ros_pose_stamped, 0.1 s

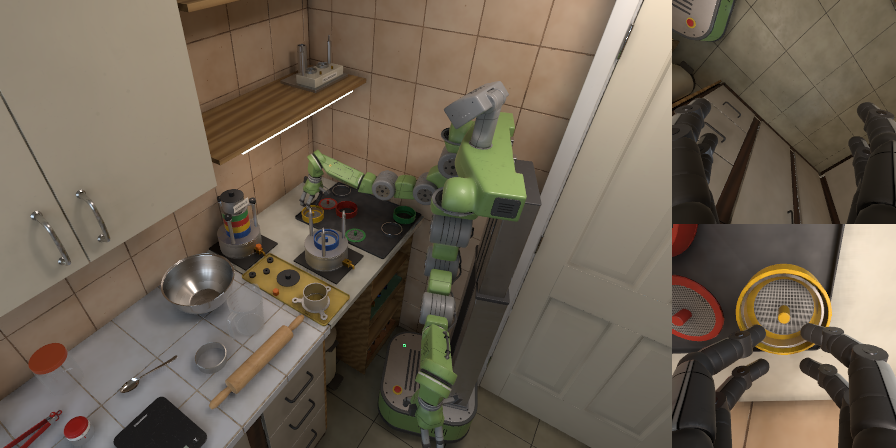R 679 -277 80, 18 -7 -98, 35 94 0, 31, tips 18 -24 147, 18 23 147, -18 23 147, -18 -23 147. L 77 638 100, 0 0 -100, -45 89 0, 126, tips 18 74 147, 18 -74 147, -18 -74 147, -18 74 147. Base. Camera 173 1183 1221, 20 -75 -63, -97 -25 0
right_pose: {position: {x: 0.6787, y: -0.2766, z: 0.0796}, orientation: {x: 0.175, y: 0.980, z: -0.016, w: 0.097}}
right_gripper: {position: 0.0307}
right_thumb: {thumb_x: 0.0183, thumb_y: -0.0237, thumb_z: 0.1469}
right_index: {index_x: 0.0184, index_y: 0.0230, index_z: 0.1469}
right_middle: {middle_x: -0.0184, middle_y: 0.0229, middle_z: 0.1466}
right_ring: {ring_x: -0.0184, ring_y: -0.0230, ring_z: 0.1468}
left_pose: {position: {x: 0.0773, y: 0.6375, z: 0.1001}, orientation: {x: 0.234, y: -0.972, z: 0.000, w: 0.001}}
left_gripper: {position: 0.1261}
left_thumb: {thumb_x: 0.0184, thumb_y: 0.0740, thumb_z: 0.1466}
left_index: {index_x: 0.0184, index_y: -0.0741, index_z: 0.1465}
left_middle: {middle_x: -0.0184, middle_y: -0.0741, middle_z: 0.1465}
left_ring: {ring_x: -0.0184, ring_y: 0.0741, ring_z: 0.1465}
base: {forward: 0.0000, left: 0.0000, turn_left: 0.000}

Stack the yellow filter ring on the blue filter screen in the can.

right_pose: {position: {x: 0.6729, y: -0.2736, z: 0.0847}, orientation: {x: 0.175, y: 0.983, z: -0.011, w: 0.049}}
right_gripper: {position: 0.0626}
right_thumb: {thumb_x: 0.0183, thumb_y: -0.0417, thumb_z: 0.1469}
right_index: {index_x: 0.0184, index_y: 0.0416, index_z: 0.1470}
right_middle: {middle_x: -0.0184, middle_y: 0.0415, middle_z: 0.1466}
right_ring: {ring_x: -0.0184, ring_y: -0.0416, ring_z: 0.1468}
left_pose: {position: {x: 0.0773, y: 0.6376, z: 0.1001}, orientation: {x: 0.234, y: -0.972, z: 0.001, w: 0.001}}
